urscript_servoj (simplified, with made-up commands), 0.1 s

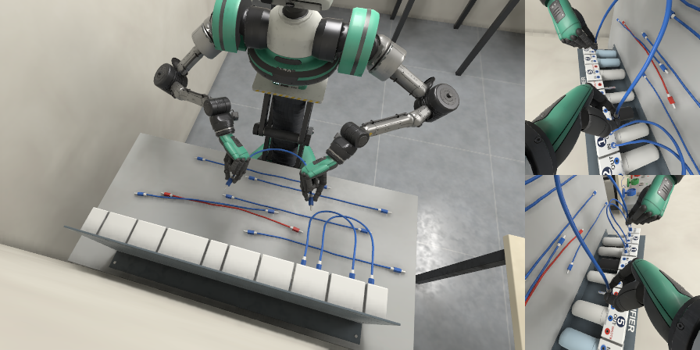R joints 40 46 -42 130 37 -62 -30, 485 -79 232, 71 -15 -69, 21 98 1, 2, tips 16 35 124, 16 59 126, 7 45 62, -10 43 56, -22 42 51. L joints 33 68 -35 132 52 -47 -34, 483 176 229, 70 16 -70, -23 97 -1, 2, tips 15 -35 124, 16 -59 126, 7 -45 62, -10 -43 56, -22 -42 51. Torso joints 302. Base. Camera 834 140 1022, -43 -14 -89, -27 96 -2
right: servoj([0.6911, 0.8095, -0.7398, 2.2724, 0.6421, -1.0870, -0.5177])
right: rq_move(249)
right: set_thumb([0.016, 0.035, 0.124])
right: set_index([0.016, 0.059, 0.126])
right: set_middle([0.007, 0.045, 0.062])
right: set_ring([-0.010, 0.043, 0.056])
right: set_little([-0.022, 0.042, 0.051])
left: servoj([0.5828, 1.1861, -0.6087, 2.2990, 0.9078, -0.8255, -0.5910])
left: rq_move(250)
left: set_thumb([0.015, -0.035, 0.124])
left: set_index([0.016, -0.059, 0.126])
left: set_middle([0.007, -0.045, 0.062])
left: set_ring([-0.010, -0.043, 0.056])
left: set_little([-0.022, -0.042, 0.051])
set_torso([0.302])
set_base([0.000, 0.000, 0.0000])

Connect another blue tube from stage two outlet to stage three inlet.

right: servoj([0.6891, 0.8139, -0.7370, 2.2718, 0.6464, -1.0825, -0.5192])
right: rq_move(255)
right: set_thumb([0.017, 0.049, 0.120])
right: set_index([0.018, 0.047, 0.122])
right: set_ring([-0.011, 0.043, 0.055])
left: servoj([0.5868, 1.1789, -0.6112, 2.2982, 0.9042, -0.8329, -0.5904])
left: rq_move(255)
left: set_thumb([0.016, -0.050, 0.119])
left: set_index([0.019, -0.044, 0.121])
left: set_middle([0.007, -0.045, 0.063])
left: set_ring([-0.010, -0.043, 0.055])
set_base([-0.008, 0.036, 0.0011])
